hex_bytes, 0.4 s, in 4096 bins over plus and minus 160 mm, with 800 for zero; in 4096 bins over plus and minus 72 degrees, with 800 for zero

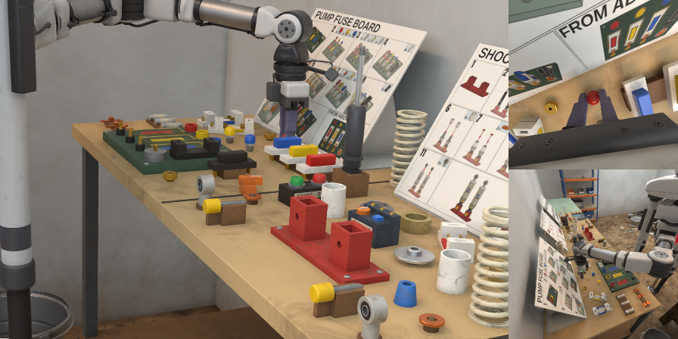R 91 410 1683, 2 100 0, 27 0 -96, 22. Base. Camera 1208, 2 28 96, 100 -6 0

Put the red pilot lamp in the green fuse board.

6847296AA800800800FFC800800800
